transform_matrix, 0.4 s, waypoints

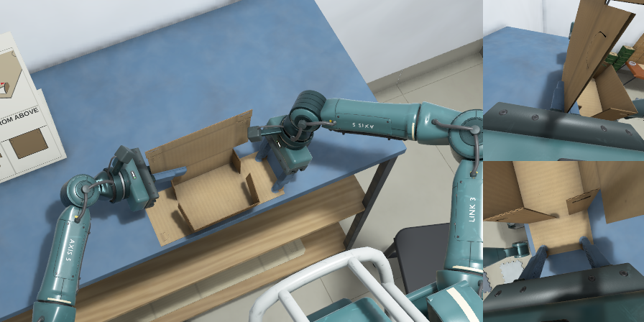R 509 -123 17, 0 33 -94, 100 2 0, 70. L 559 60 76, 5 -93 -37, -100 -2 -8, 1. Base. Camera 2 177 1262, 40 -18 -90, -40 -92 1
right matrix: -0.017 1.000 -0.004 0.509 0.943 0.018 0.332 -0.123 0.332 0.002 -0.943 0.017; gripper: 0.070
left matrix: -0.063 -0.997 0.045 0.559 -0.374 -0.018 -0.927 0.060 0.925 -0.075 -0.372 0.076; gripper: 0.001
base: 0.000 0.000 0.000

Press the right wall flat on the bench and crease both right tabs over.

right matrix: -0.016 1.000 -0.006 0.510 0.941 0.017 0.338 -0.121 0.338 0.000 -0.941 0.026
left matrix: -0.064 -0.997 0.045 0.559 -0.377 -0.017 -0.926 0.061 0.924 -0.076 -0.375 0.075; gripper: 0.000
